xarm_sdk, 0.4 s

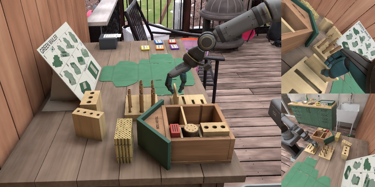R 578 -54 924, -1 -1 -100, 100 1 -1, 15, tips 13 25 105, 18 53 105, 3 53 105. Base. Camera 706 812 1400, 1 -87 -49, -100 1 -3
arm.set_servo_cartesian([577.7, -53.9, 923.8, -179.6, 0.3, 90.3])
arm.set_gripper_position(156)
arm.move_thumb(12.6, 25.4, 105.0)
arm.move_index(17.5, 52.9, 105.3)
arm.move_middle(3.1, 52.7, 105.5)
base.move(0.0, 0.0, 0.0)

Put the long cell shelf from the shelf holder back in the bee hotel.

arm.set_servo_cartesian([577.8, -53.8, 922.2, -179.7, 0.3, 90.4])
arm.set_gripper_position(40)
arm.move_thumb(12.6, 32.4, 105.0)
arm.move_index(17.6, 47.9, 105.3)
arm.move_middle(3.1, 46.7, 105.5)
base.move(-0.1, 0.1, 0.0)
